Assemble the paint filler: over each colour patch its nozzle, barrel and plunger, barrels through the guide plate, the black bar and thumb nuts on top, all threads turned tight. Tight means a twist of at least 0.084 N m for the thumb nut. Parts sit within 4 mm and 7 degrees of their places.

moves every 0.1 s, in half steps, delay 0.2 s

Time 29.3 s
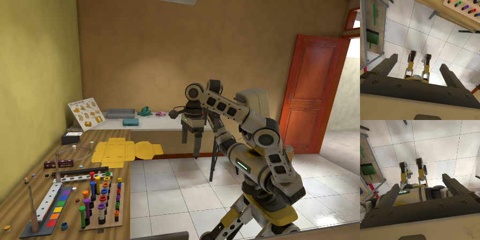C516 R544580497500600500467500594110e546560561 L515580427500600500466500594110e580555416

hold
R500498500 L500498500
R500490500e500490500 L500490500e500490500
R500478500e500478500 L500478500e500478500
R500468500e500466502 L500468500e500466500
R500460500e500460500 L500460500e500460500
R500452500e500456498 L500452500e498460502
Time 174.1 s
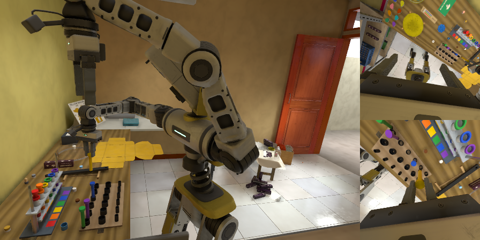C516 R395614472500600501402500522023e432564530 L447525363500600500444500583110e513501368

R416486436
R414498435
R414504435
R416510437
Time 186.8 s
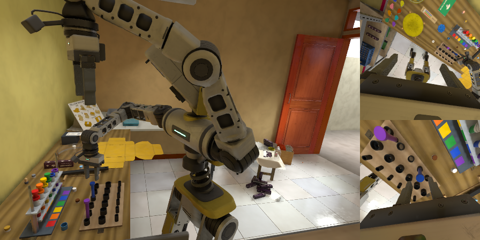C516 R402646467500600501402499522041e432571529 L447525363500600500444500583110e513501368

hold
R500516500
R500532500
R500536502
R498528500
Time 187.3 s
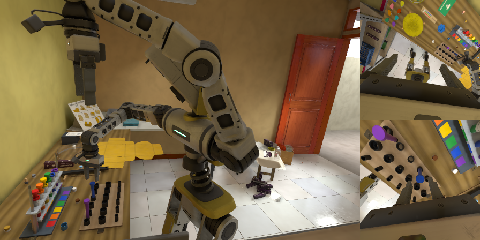C516 R402648467500600501402500522041e431572529 L447525363500600500444500583110e513501368

R500516500
hold
hold
hold
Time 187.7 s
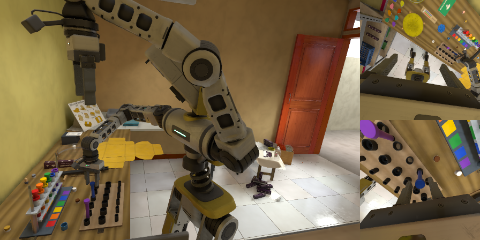C516 R402653467500600501402499522041e431573528 L447525363500600500444500583110e513501368

R500500500500500500472
hold
hold
hold
R500484500
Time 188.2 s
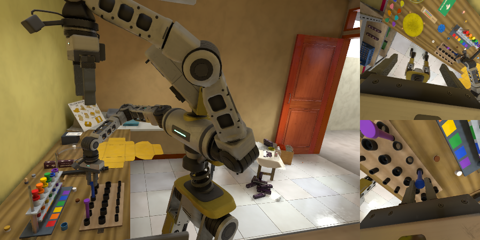C516 R402653467500600501402499522023e431573528 L447525363500600500444500583110e513501368

R500456500
R498426500
R496404499
R488392500
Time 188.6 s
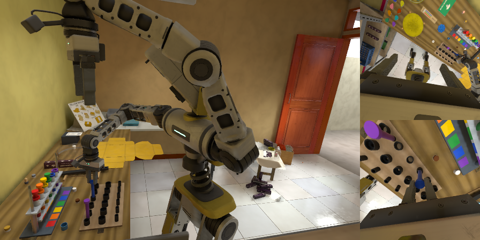C516 R402647467500600501402499522023e432571530 L447525363500600500444500583110e513501368

R480390499
R464396499
R448406499e477482479
R428424498
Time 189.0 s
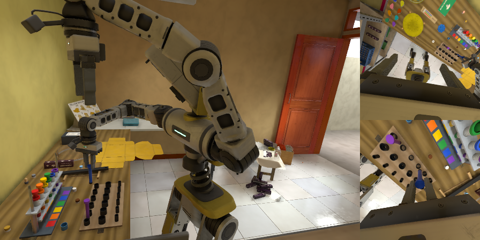C516 R399624467500600501402499522023e432567530 L447525363500600500444500583110e513501368

R410446495
R398470495
R389490496
R387504496
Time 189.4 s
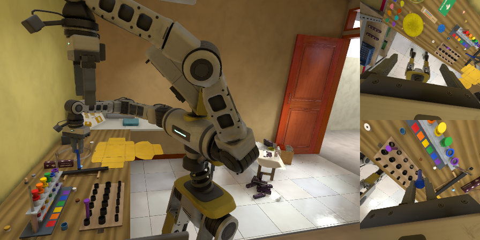C516 R382609466501600501402500522023e424565520 L447525363500600500444500583110e513501368

R389512496
R411524497
R450536499
R478536501
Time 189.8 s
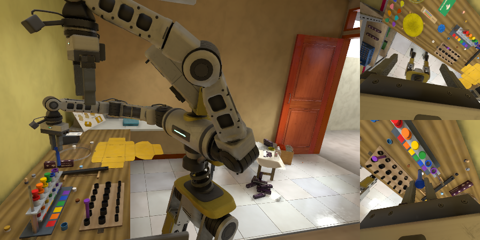C516 R359609465501600501402501522023e416565504 L447525363500600500444500583110e513501368

hold
hold
hold
R500518500
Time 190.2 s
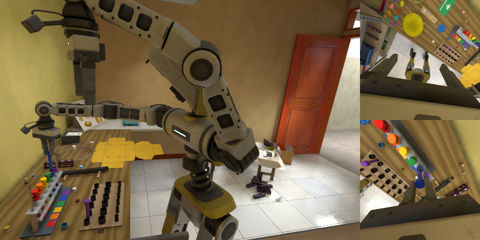C516 R354615465500600501402500522023e416567502 L447525363500600500444500583110e513501368

R500536500
R500542500
R500540500
R500550500e498510498
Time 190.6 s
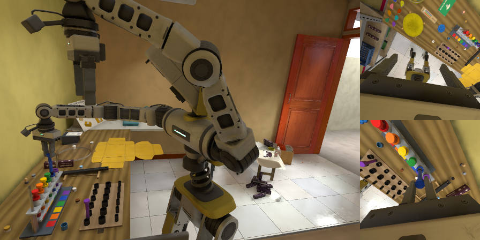C516 R354620466500600501402500522023e416569502 L447525363500600500444500583110e513501368

R500564500
R500566502
R500560502
R500550500
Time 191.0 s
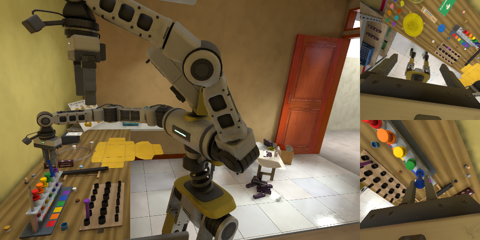C516 R354630465500600501402500522023e416572502 L448525363500600500444500583110e513501368

R500540500
R500518500
R500508502
R498506502
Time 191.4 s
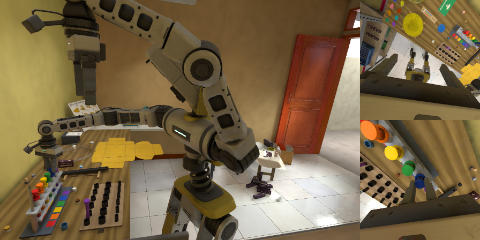C516 R355637465500600501402500522023e416574501 L448525363499600500444500583110e513501368

hold
R500506500
hold
R500506500500500500517
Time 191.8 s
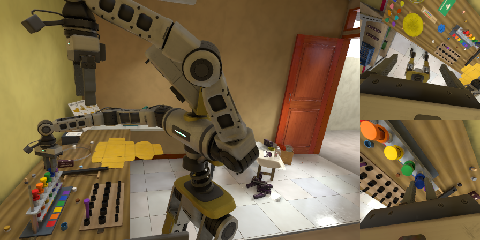C516 R354637466500600501402500522023e416574501 L448525363500600500444500583110e513501368

hold
hold
hold
R500494500
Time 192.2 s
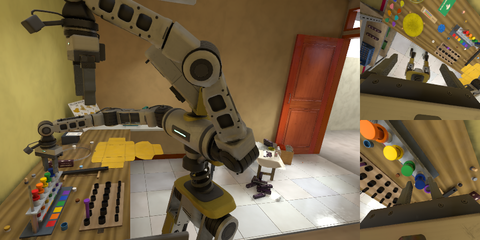C516 R354637466500600501402500522040e416575501 L447525363500600500444500583110e513501368

R504476499
R513456494
R542460476
R572474460
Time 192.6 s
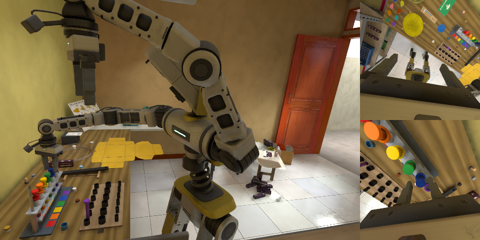C516 R356633465500600501402500522040e417573503 L447525363500600500444500583110e513501368

R588488452
R590494450
R592500450500500498500e506496515
R592502450
